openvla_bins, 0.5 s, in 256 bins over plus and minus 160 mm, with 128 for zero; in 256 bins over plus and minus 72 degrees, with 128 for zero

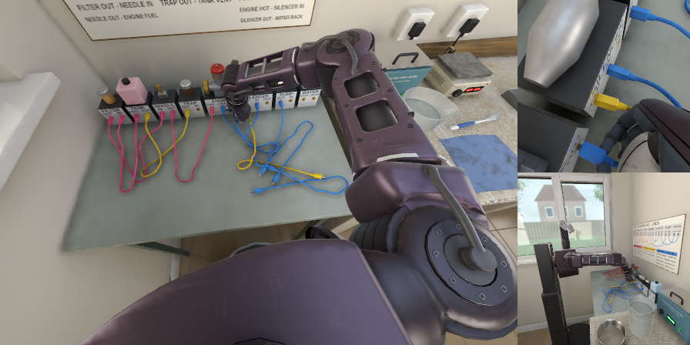R -95 -219 675, -63 0 78, 75 27 60, 1, tips 10 28 90, 16 46 92, 6 37 53, -8 36 47, -18 35 43. Base. Head -19 62. Camera 526, 0 -47 -88

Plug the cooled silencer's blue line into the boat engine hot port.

127 126 130 128 128 128 0 128 128 128 128 128 128 128 128 128 128 128 128 128 128 128 128 128 128 128 128
